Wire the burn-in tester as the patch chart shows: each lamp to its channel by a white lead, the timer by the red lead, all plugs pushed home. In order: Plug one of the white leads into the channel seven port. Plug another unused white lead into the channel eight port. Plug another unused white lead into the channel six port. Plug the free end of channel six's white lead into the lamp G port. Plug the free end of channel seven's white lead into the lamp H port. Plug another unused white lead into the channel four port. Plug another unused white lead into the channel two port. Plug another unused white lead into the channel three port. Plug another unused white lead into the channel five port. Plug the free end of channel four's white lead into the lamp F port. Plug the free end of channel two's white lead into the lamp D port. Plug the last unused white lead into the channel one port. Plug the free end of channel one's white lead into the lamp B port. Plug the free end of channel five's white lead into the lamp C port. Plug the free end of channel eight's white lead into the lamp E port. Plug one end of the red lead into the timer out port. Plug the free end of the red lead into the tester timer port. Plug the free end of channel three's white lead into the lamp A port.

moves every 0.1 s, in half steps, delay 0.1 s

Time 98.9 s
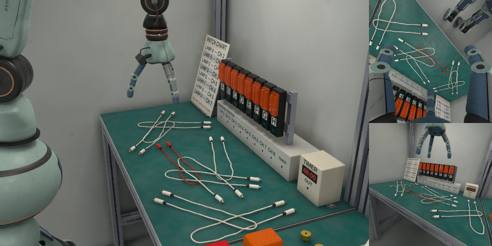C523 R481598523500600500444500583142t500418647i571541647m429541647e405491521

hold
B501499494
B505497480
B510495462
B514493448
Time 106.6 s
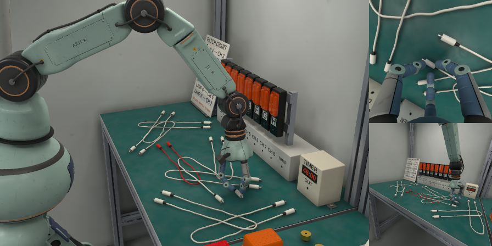C523 R536669508507598484460517590023t500480647i517510646m483510646e474541519

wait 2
R500504500
R499510502
R499514502
R500512500
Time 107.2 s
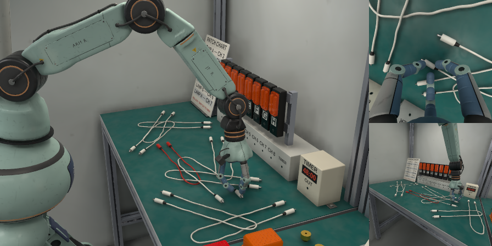C523 R536670508507598484460517590023t500480647i517510646m483510646e474542519

R500508496
R501508494
R503508492
R503508492t500498501
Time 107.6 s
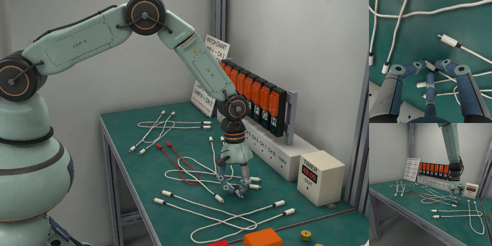C523 R536671508507598484460518590022t500482646i517510646m483510646e474543518

R501508494t500497501
hold
Rt500497501
Rt500498501i496498500m504498500
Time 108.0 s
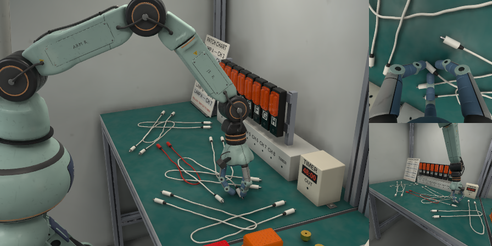C523 R537671507507598484460518590023t500481646i517510646m483510646e475543518

hold
Ri496498500m504498500
Ri496498500m504498500
Ri496497500m504498500
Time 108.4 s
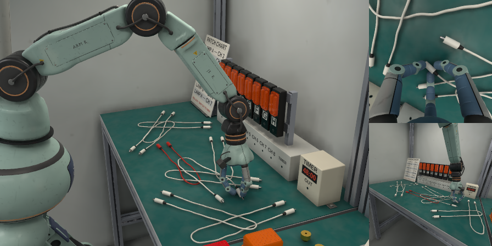C523 R537671507507598484460518590017t500481646i513508647m487508646e475543518

Ri498499500m504497500
Rt500502499i494497497m505497497
Rt500504499i492496496m507496496
hold
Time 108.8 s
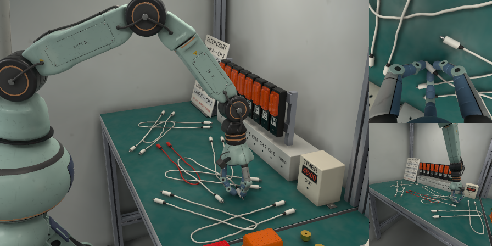C523 R537671507507598484460518590014t500481645i512507647m489506647e475543518

Ri493496496
R500506500
hold
hold
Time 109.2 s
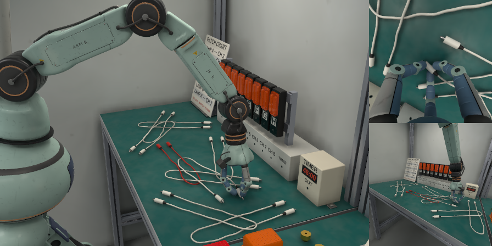C523 R537671507507598484460518590014t500482645i512507647m489506646e475543518

R499482506504498498500
R498458518504492493500
R499444544508466484500m507497496
R499448570513442472500t500503499i492497496m508497496
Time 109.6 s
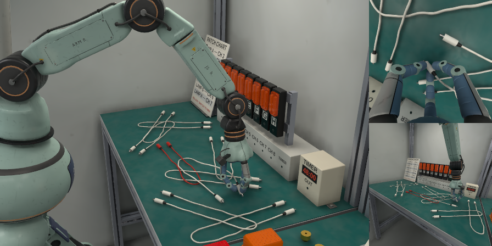C523 R537666510512598486455518588012t500483645i511505646m489505646e471535519

R502464577504434463500t500504498i491496495m509497495
R504484573495438455500t500505498i489496495m510497495
R505498571493442451500t500506497i489496494m511496494
R507504568491448450500t500506497i487495494m512496494
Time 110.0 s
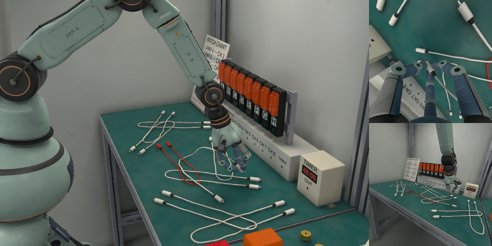C523 R538659526543590501427534559010t500484645i511505646m490505645e465527524

R510512575490448449500t500506497i486495493m513495493
R517518582490444449500t500506497i485495492m514495492
R527524585492444448500t500507497i484494491m515494491
R535532583499446450500i483494490m517494490
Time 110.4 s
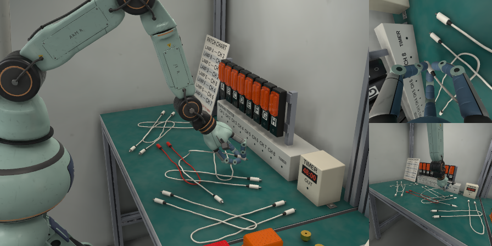C523 R541660540567572515427562529009t500486644i511505646m490505645e468533528

R541536570501454456500t500508496i482493489
R540532549505468465500i481493489m518493489
R531522526505482477500t500509496i480492488m520492488
R520514510t500509495i479492487m521492487
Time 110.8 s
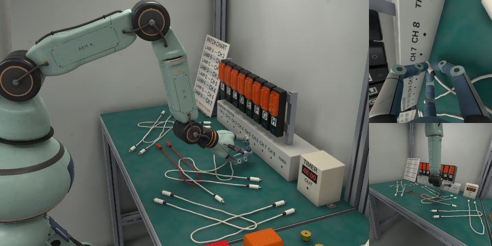C523 R549666556578549538444582508008t500486644i510505645m490505645e476550530

R510506504502498497500t500510495i478492486m522492486
Rt500511494i477491485m522491485
Ri476491484m523491484
Rt500512494i475490483m524490484
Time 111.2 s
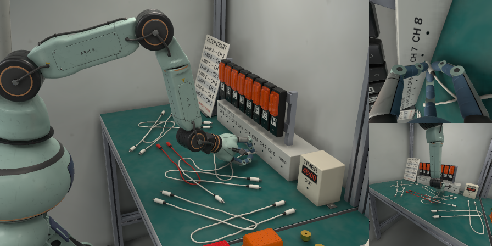C523 R552667558579545542448585508008t500487644i510505645m490505645e478555529

Rt500512493i474490482m525490482
Rt500513493i474489481m526490482
Ri473489480m527489481
R506498499499502502500t500514492i472488479m528489480
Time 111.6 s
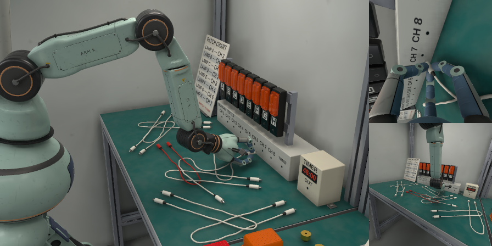C523 R552668558579545542448585508007t500487643i510505645m490505645e478555529

R513496499498502503500i471488478m528488478
R513496501499502506500t500515491i470487477m529488477
R513498501499504506500t500516491i470487476m530487477
R512498503
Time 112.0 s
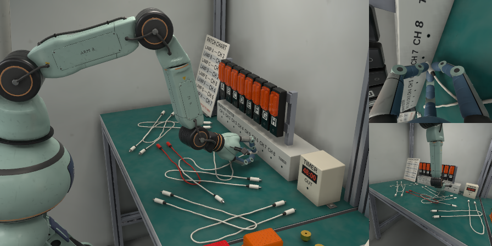C523 R554667558578547540446584508007t500487643i510505645m491505645e477554529

R511500505
R511500505
R510500504i469487475m530487476
R510500504
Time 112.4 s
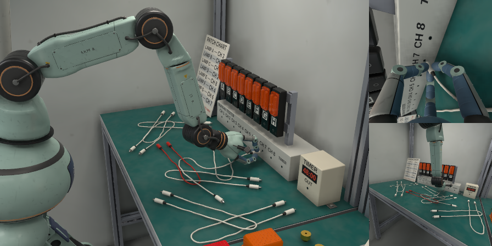C523 R557667559578549539445583508007t500488643i510505645m491505645e477554530

R512500503
R514500504
R517500506
R520502506
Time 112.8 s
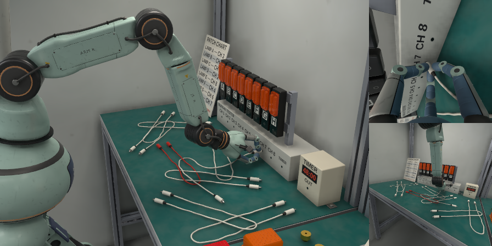C523 R558667559578549539444583508006t500488643i510506645m491506645e477555531

R520500506t500513492
R519500507
hold
hold
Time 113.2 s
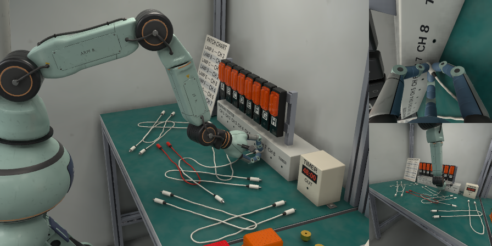C523 R559667560578549539444583508006t500489642i509507645m491507645e478555531

R504500500
R497500498
R495502497t500512494i468486475m531485475
R493500496
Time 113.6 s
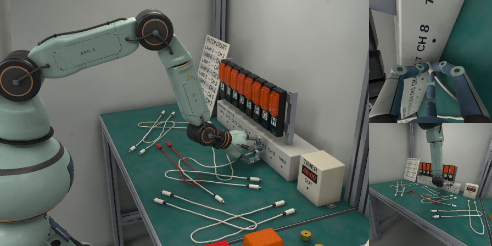C523 R559667560578549539445583508007t500488642i509506645m491506645e478555531

hold
hold
hold
Rt500507496i482493489m518493489
Rt500501500i499500500m501500500
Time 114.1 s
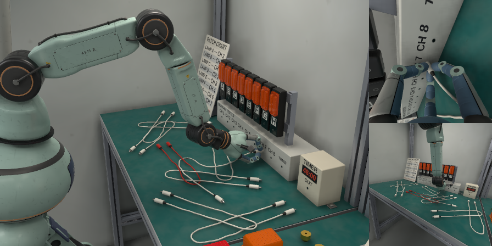C523 R559667559578548539445583508007t500487644i509505645m491505645e478555530

Rt500498500i502501500m498501500
Rt500496500i503502500m497502500
Ri502502499m498502499
hold
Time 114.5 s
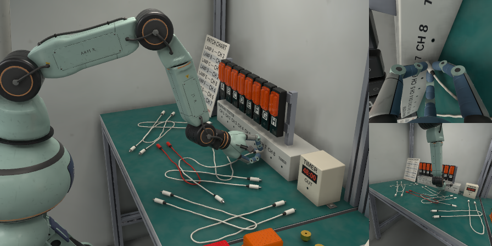C523 R558667559578549539445583508013t500484644i512506646m488506646e478555530

R500500500t500500501i503502500m497502500
Rt500499502i505503501m495503501
R488496497499500502500t500497502i505503501m495503501
R467488489499500506500
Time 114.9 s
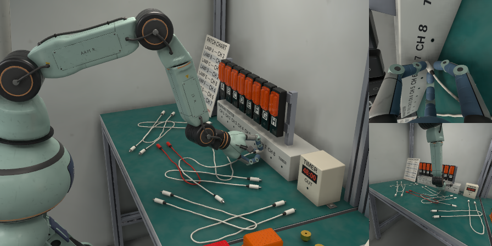C523 R558667559578549539444583508020t500482645i516509646m484509646e477554530

R446470478493506515500t500497501
R428446464483514523500m499501501
R433434453475520532500
R458436443473526540500
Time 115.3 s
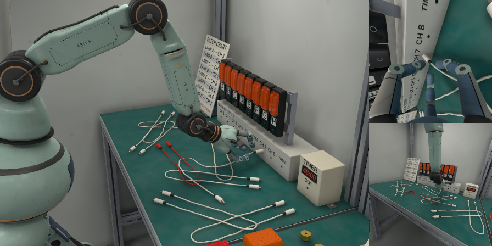C523 R546659552574561529435576505027t500479646i518511646m482511646e469534530

R481450443478526547500t500502499i497499499m503498499
R498470454486524553500t500507497i492495496m508495496
R513488454491524556500t500503499i497498499m504498498
R525506445494528558500t500506498i493496497m508496496
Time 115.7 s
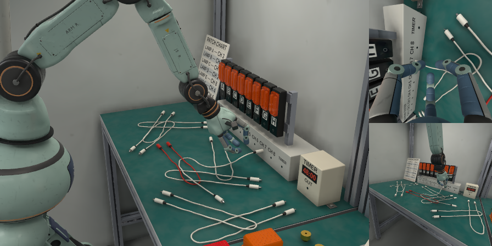C523 R542651541551585508414551510018t500482645i514508644m486508645e462524529

R531526439493528552500t500496502i504502502m496502502
R528548451492526542500t500497502
R519550469493518526500t500496502i505503503
R508536486497508512500
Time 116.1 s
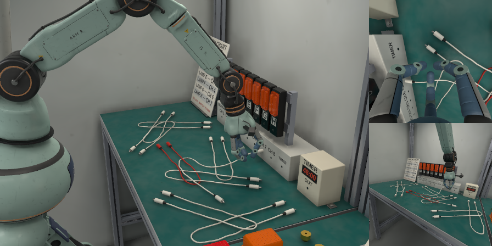C523 R547659529519598496405520526021t500481646i516509646m484509646e472538526

R502516497
hold
R500502500
hold
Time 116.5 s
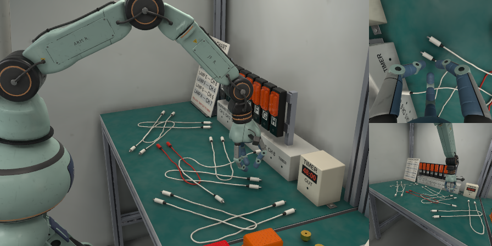C523 R547662528517599495405517527024t500480647i517510647m483510646e473540525

hold
hold
R510518495
R521536489
R518536490500498500500
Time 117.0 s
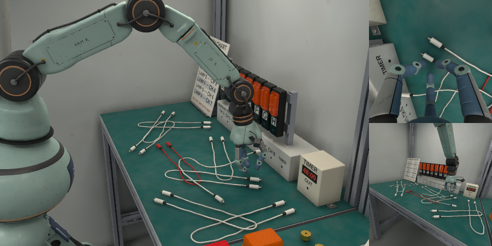C523 R549666527516599495405517527024t500480647i517510647m483510646e475545525

R508520495
R500508500498500499500
hold
hold
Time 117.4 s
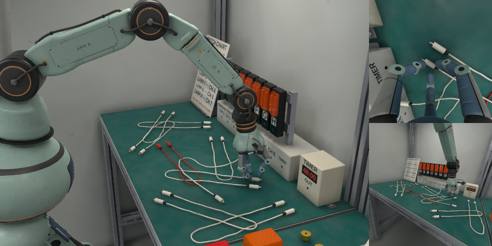C523 R550669527517598495405517527024t500480647i517510647m483510646e476547525

hold
R500506500
R498512499
R498514499
R501514498
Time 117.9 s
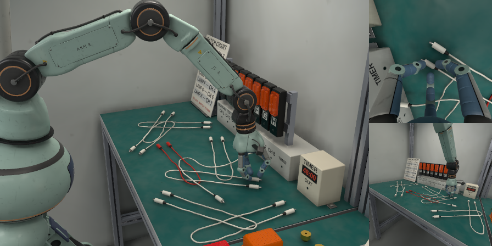C523 R550670527517598495405517527024t500480647i517510647m483510646e476548525

R504508498
R506508499502500501500
R508510498t500498501
R507510497
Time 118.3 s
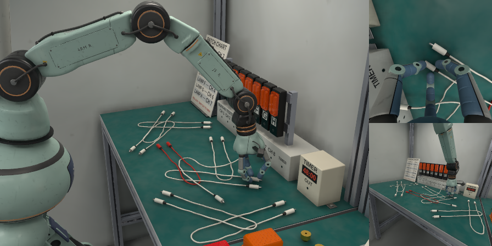C523 R551671527517598495405518527023t500482646i517510647m483510646e477550524

hold
R500508500
Rt500497502i495497500m504498501
Rt500498501
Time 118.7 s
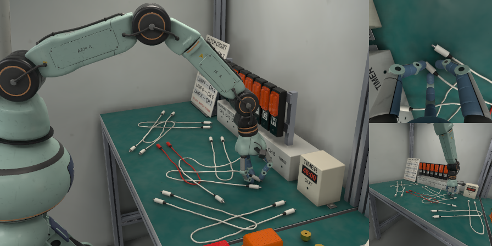C523 R552672526517598495405518527023t500482646i517510647m483510646e477550524

Ri495497500m504498500
Ri495497500m505497500
Ri495497499m505497499
Ri499499499m505497499
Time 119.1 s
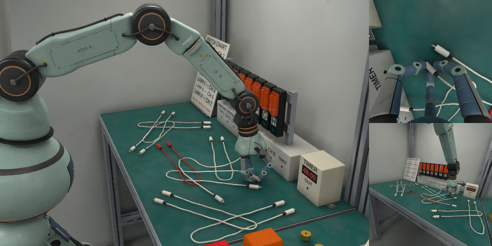C523 R552672526517598495405518527015t500482645i512507647m487507647e477550524

Rt500503499i492496496m507496496
Rt500504499
Ri491496496
Ri492496496
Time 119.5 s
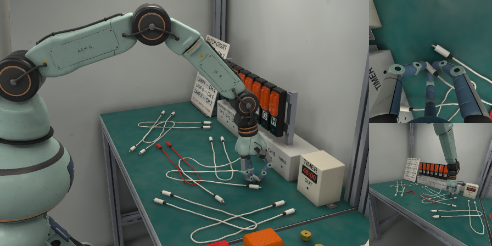C523 R552672526517598495405518527013t500482645i511506647m489506647e477550524

hold
hold
R498486503501498498500
R497466508501494494500
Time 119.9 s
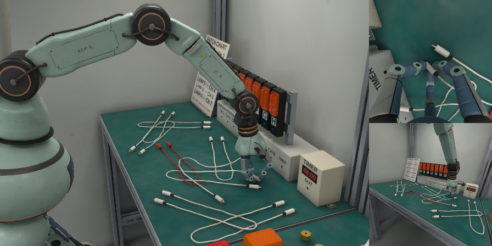C523 R552671526517598495405518526013t500482645i511506647m488506647e477550524

R497458520503484480500t500503499i492496496m508497496
R495462527504474467500t500504498i491495495m509497495
R495476527501474461500t500505498i490495495m510496495
R496490521500482458500t500506498i489495494m511496495
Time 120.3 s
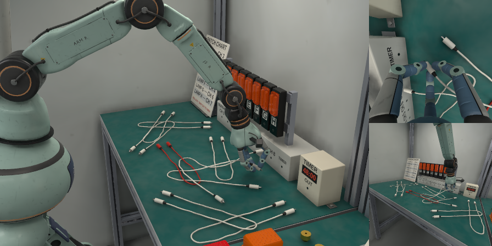C523 R552663531539592502408538512011t500484645i511504646m489505646e471537525

R498502522501484453500t500506497i488495493m512495494
R499508525504482448500t500506497i487494492m513495493
R501514532506472445500t500507497i486494492
R507520535506464445500t500507497i485494492m515494492
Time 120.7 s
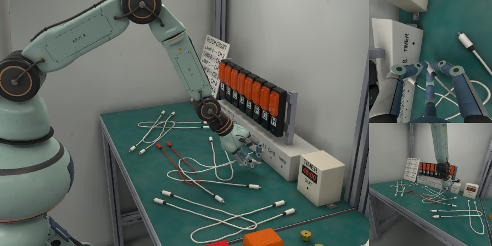C523 R552663537569572512428569500009t500485644i510504646m489505646e472539527

R512524533513466454500t500508496i484494491m515493491
R514524527517470461500t500509496i483493490m516492490
R513518517516480475500t500509495i482493489m517492489
R509510508510490487500t500510495i481492488m518492488
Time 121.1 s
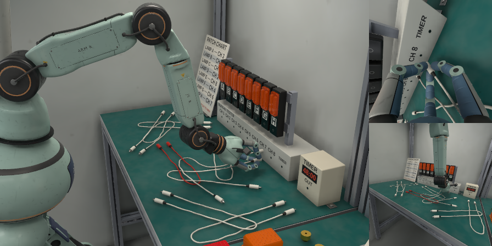C523 R555667544581549533450586495009t500485644i510504646m490505646e478552523

R505504503i480492488m519491488
R503504499501498498500t500511494i479492486m520491487
R501502498t500512494i478491486m521491487
Rt500513493i477491485m522490486
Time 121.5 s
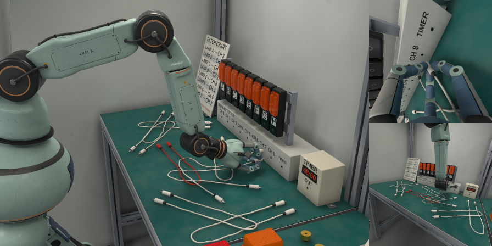C523 R555668544581546536452588496008t500486644i510504646m490505645e479555522

R500500500i476490484m523490485
Rt500514492i475490483m524489483
R502500501i474489482m525488483
R509498501498502503500t500515491i473489481m526488481
R517496503499502506500
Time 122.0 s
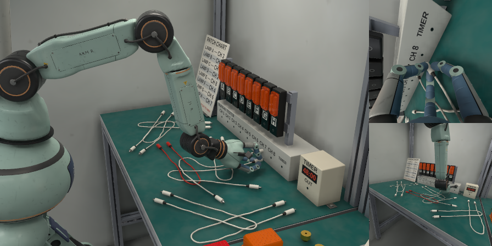C523 R556668544581547535451587496007t500486644i509504646m490505645e478554522

R520496506497502508500t500516491i472488479m527487480
R517498506497504508500t500517490i471488478m528486478
R516498505i470487477m529486477
R511500505499500502500
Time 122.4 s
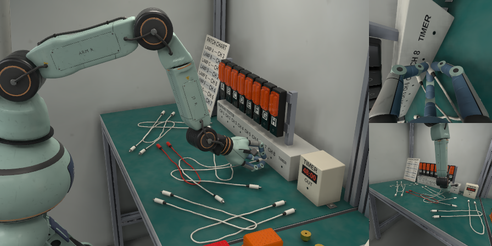C523 R560667545579551533447585496007t500487643i509504645m490505645e478553524

R510500504t500518489i469487476m530486476
R511500505
R511500505
R511500505
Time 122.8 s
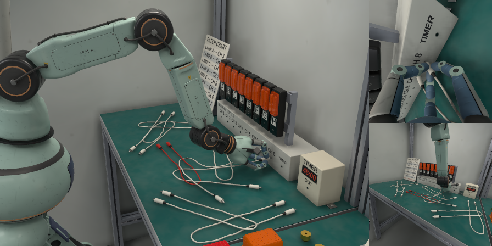C523 R562667546579552533447584495006t500488643i509505645m490506645e478554524

R514500504t500516491
R517500506
R519500507
R521500508
